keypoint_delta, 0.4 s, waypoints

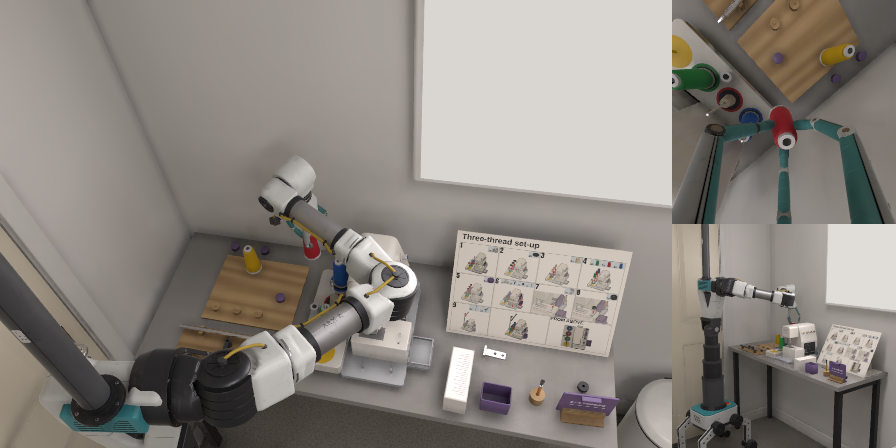R -192 1313 1043, -1 99 14, -8 -15 99, 29, tips 0 -21 198, 18 11 199, -17 10 198. Base. Camera 2281, -7 77 64, 100 9 0

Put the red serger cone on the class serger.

R550457406499498513488503482t500515495i479487492m519490493 B500501500
